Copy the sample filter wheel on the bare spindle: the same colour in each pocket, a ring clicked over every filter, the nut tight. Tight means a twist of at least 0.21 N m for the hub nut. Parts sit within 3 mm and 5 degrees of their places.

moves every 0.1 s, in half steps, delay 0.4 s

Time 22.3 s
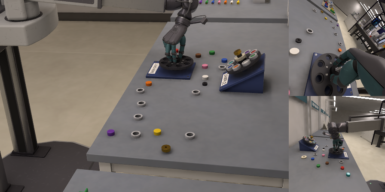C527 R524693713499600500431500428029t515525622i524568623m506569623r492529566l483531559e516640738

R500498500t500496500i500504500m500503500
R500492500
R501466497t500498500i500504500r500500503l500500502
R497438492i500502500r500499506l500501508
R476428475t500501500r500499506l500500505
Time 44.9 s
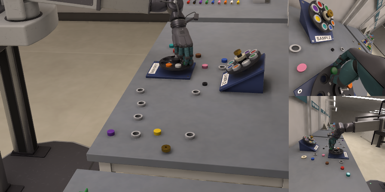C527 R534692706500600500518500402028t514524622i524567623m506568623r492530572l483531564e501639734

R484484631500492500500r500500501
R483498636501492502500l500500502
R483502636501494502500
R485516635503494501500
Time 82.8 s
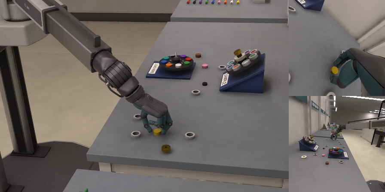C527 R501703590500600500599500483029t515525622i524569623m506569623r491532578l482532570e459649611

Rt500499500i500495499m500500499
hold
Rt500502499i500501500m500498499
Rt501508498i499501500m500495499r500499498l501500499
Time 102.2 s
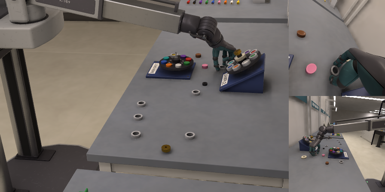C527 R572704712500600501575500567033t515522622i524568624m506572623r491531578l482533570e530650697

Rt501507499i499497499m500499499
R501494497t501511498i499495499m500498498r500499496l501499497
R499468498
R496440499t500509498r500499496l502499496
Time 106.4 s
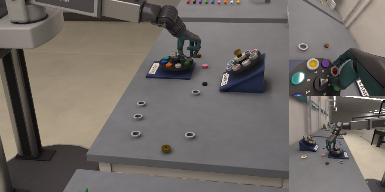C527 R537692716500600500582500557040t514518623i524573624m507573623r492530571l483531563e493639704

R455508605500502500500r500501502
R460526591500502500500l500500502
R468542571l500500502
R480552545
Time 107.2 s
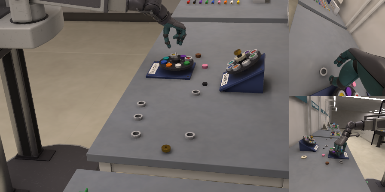C527 R523690747500600499583500555039t515520622i524574623m507574623r491531578l482532569e478636731

hold
hold
R500512494
R501524491
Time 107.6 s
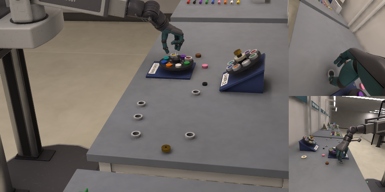C527 R522697751500600500583500555039t515520623i524574623m507574623r491531578l482532570e477642734

R501528491
R500526494
R499520498
R500512500
R502506499
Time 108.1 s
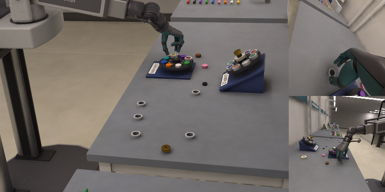C527 R522699750500600500583500555039t515520623i524574623m507574623r491531578l482532570e477644733

R501502497
hold
hold
Rt500503499i500499500m500498500
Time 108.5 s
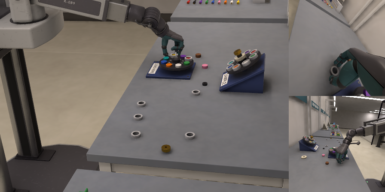C527 R522704749500600500583500555039t515520623i524574623m507574623r491531578l482532570e477647732

Rt500506499i500496500m500494500
hold
Rt500504500i500496500m500494500
Rt500503500i500496500m500494500
Rt500498500i500496500m500499499
Ri500496500
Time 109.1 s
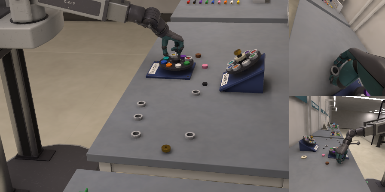C527 R522704749500600500583500555034t515523622i524573623m507572623r491531578l482532570e477647732

Ri500496500
Ri500496500
Rm500501500
Rt500506499i499499500m499499500r500500498l501500500
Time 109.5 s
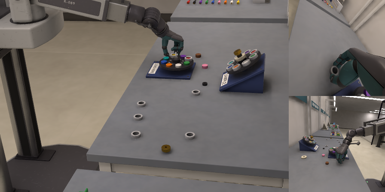C527 R522704749500600500583500555028t515525622i524568623m507567624r491531578l482532570e477647732

Rr500499496l501499497
R501496497t500507499m500498500l501499496
R501474497t501505499i500497499m500498499r500499496
R502448495i500496499m500497499r500499496l501500497
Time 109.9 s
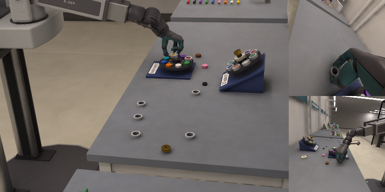C527 R522704749500600500583500555029t515522622i524564623m507568622r491531578l482532570e477647732

R508426480500502500500r500499496
R517420460m500498500
R529438432501502502500t500506499r500500497l501500499
R536466412501504502500m500498500r500500497
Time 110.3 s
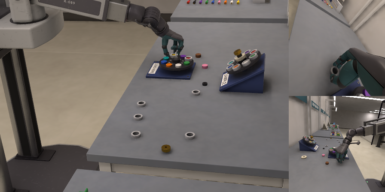C527 R522702749500600500583500555027t515525622i524566623m506567623r491530575l482531566e477646732

R536492412500504500500i499496499r500500497l501500499
R532508423500504500500t501506499m500497499r500500497l501500499
R523522445r500500497
R513528466
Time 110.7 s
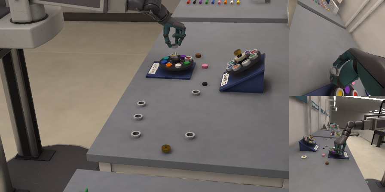C527 R525687741500600500584500554026t515525622i524565623m506567623r492530572l483531564e479633726

R507520483
Rt501505499i500498500m500499500
Rr500500499l501500501
R500500500l500500502
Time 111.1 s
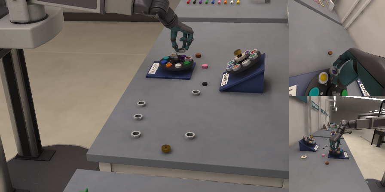C527 R531688726499600500585500552026t515525622i524564623m506566623r492530569l483531562e486634713

Rt500505499r499500500
R503502501
hold
R503506501
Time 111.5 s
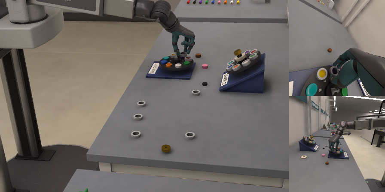C527 R532690724500600500585500552026t515525622i524565623m506567623r492530569l483531561e487636712

R502508499
R502510499
R499508498
hold
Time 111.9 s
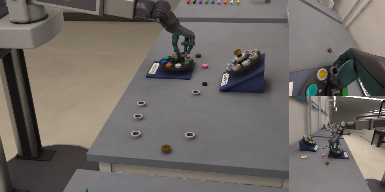C527 R532690724500600500585500552026t515525622i524565623m506567623r491530570l482531563e487637712

R501502497
hold
hold
Rt501504499
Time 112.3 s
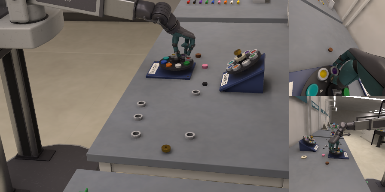C527 R532692724500600500585500552026t515525622i524565623m506567623r491530570l482531563e487638712

R502502499500502500500t500501500i500499500m500499500r500500499
Rt500499500i500501500m500501500r500500501l500500501
R500500500500502500500r499500500l499500500
Rt500499500i500501500m500502500r500500499l500500499
R501500497502502499500t500499500i500502500r500500499l501500500
R501500497502504499500t500497500i500503500m500503500l501500500
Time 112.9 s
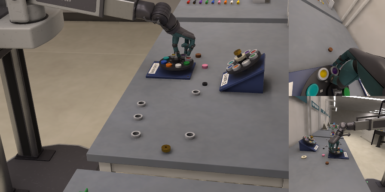C527 R532692724500600500586500552027t515524622i524565623m506567623r492530570l482531563e487638712

R501492497t500495500i500507500m500506500r500500502l501501502
R501468496500502500500t500497500i500507500r500501503l501500504
R503444486500504500500t500499500l500501506
R506432453500512500500t500501500r500501503l500501505
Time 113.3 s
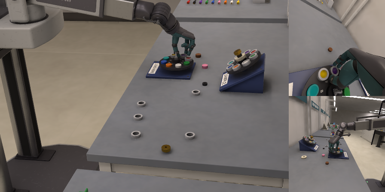C527 R532692724500600500586500550030t515523622i524567623m506569623r491530570l482531562e487638712

R509436418500522500500r500501503l500501504
R511458394500528500500t500501500r500501503
R512482381498532501500l500501502
R514494374498534501500r500500501l500501502
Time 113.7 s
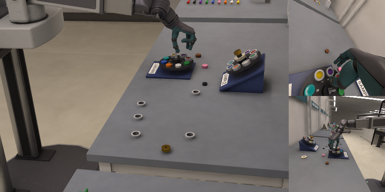C527 R533684722500600500588500548040t515519622i524574623m506574623r492531574l482531566e486633712

R514500374500534500500
R514502374500534500500
R513506376498534501500
R513524383498532501500
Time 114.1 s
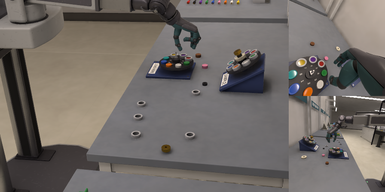C527 R535676700500600500596500528039t515520622i524575623m506574623r492532577l482532569e486625699

R513548393497530499500
R509568420497522499500
R506578447498514501500
R503572473498508501500
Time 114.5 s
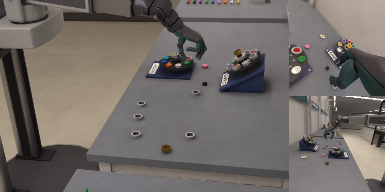C527 R537677674500600501600500504039t515521622i524575623m506574623r492532578l481533570e488625682

R502560487
R501534496
R499512498
R500502500
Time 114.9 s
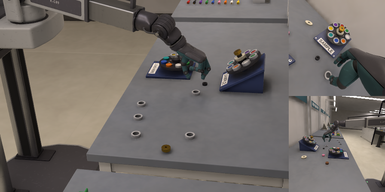C527 R539691658500600501599500490039t515521622i524575623m506574623r492532578l481533570e490636670

R500502500500502500500
hold
hold
R500510500
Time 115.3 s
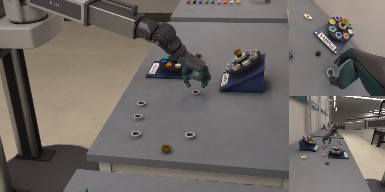C527 R539697657500600500599500489039t515521622i524575623m506574623r492532578l481533570e490643669

R500522500
R500528500
R500526500
R500520500
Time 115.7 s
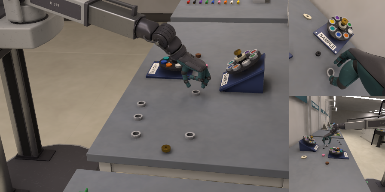C527 R539697658500600500599500488039t515521622i524575623m506574623r492532578l481533570e490643669

R500514500
hold
hold
hold
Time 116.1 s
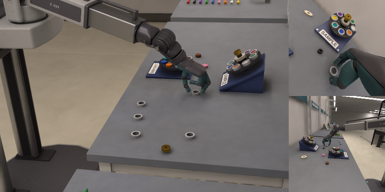C527 R539703658500600500599500488039t515521622i524575623m506574623r492532578l481533570e490647669

Rt500504500i500494500m500496500
Rt500505500i500493500m500495500
Rt500505500i500492500m500495500
Rt500505500i500493500m500495500
Rt500505500i500492499m500495500
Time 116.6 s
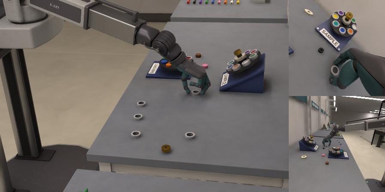C527 R539704658500600500599500488039t515521622i524575623m506574623r492532578l481533570e490649670

Rt500500499i499498500m500494500
Rt501505498i499496499m500498499l501500500
Rt501509497i499496499r500499496l501499497
R500486500t501508498l502499496
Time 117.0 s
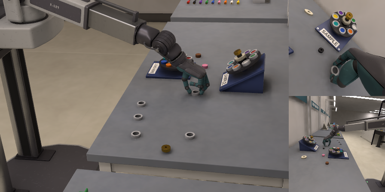C527 R539704658500600500599500488027t515525622i524566623m506568623r492532578l481533570e490649669

R502456499i499497500r500499496
R500430517t501505499r500499496l501500497
R495416546r500499496l501500497
R492428579r500499496
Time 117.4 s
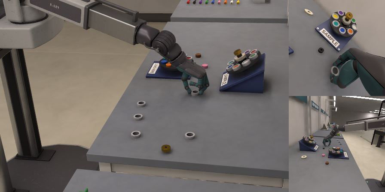C527 R539704658500600500599500488026t515525622i524565623m506568623r492531576l482532569e490649669

R491456605500502500500t500506499i500496499m500497499r500500497
R490480619t500507499r500500497l501500499
R489494623500502500500r500500497l501500499
R489504617500502500500l501500499
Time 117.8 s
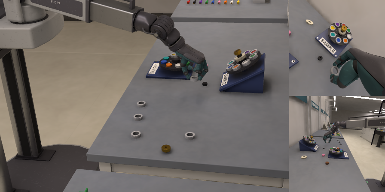C527 R538689664500600500599500488026t515525622i524565623m506568623r492530572l483531564e489638674

R490510603r500500497
R493518581503502501500
R496526554
R498526530
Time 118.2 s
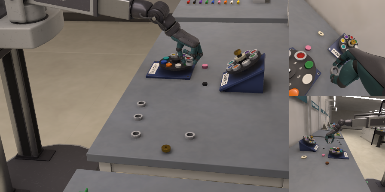C527 R536685689500600499599499486026t515525622i524565623m506568623r492530570l483531562e485632695

hold
R501504502
hold
hold
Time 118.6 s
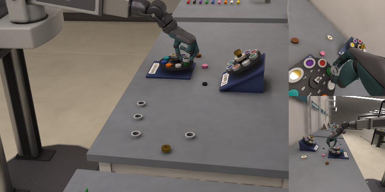C527 R534689705500600500599500485026t514525622i524565623m506568623r492530568l483531561e482635710

hold
R502502499
R502506499
R502510499
R502510499t502507498l501500500
R500510500
R500508500
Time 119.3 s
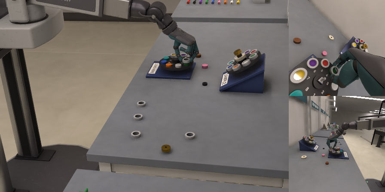C527 R534690706500600500599500485026t514525622i524565623m506568623r492530568l483531561e482637712

hold
hold
hold
R501500497500502500500t500503500i499498500m500499500r500500499
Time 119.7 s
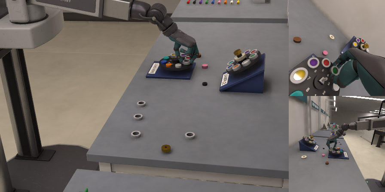C527 R534692706500600500599500485026t515526622i525565623m506568623r492530568l483531561e483638712

Rt500499500i500499500m500499500r500500501l500500501
R499500498500502500500i500501500m500501500r499500500l499500500
R500500500500502500500r500500499l501500500
R502500499500502500500t500499500i500501500m500502500r500500499l501500500
R501500497500502500500i500502500l501500500
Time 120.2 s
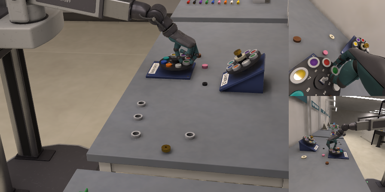C527 R534693706500600500599500484027t515525622i524566623m506568623r493530568l483531561e483639712

R501500497500502500500t500495500i500505500m500505500r500500501l500500501
R501494496500502500500t500496500i500507500r499500503l500500504
R499474485500504500500t500498500r499501507l500501506
R499458467500506500500r499501507l500501506
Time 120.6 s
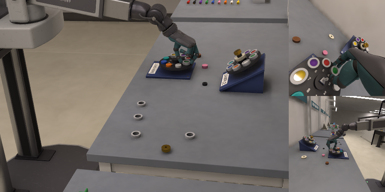C527 R534693706500600500599500483029t515524622i525567623m506569623r493530568l483531561e482639712

R497462427500512500500i499501500l500501506
R495478391500518500500r500501503
R494492372500520500500
R495498368500520500500l500501502
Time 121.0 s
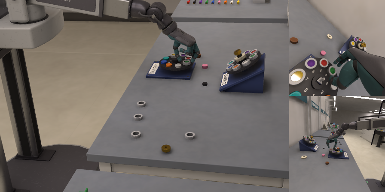C527 R534689704500600500598500481039t515520622i525574624m506574623r492530573l482531565e482637712

R493502369498522501500
R493502369498522501500
R493502369498522501500
R492502367498522501500
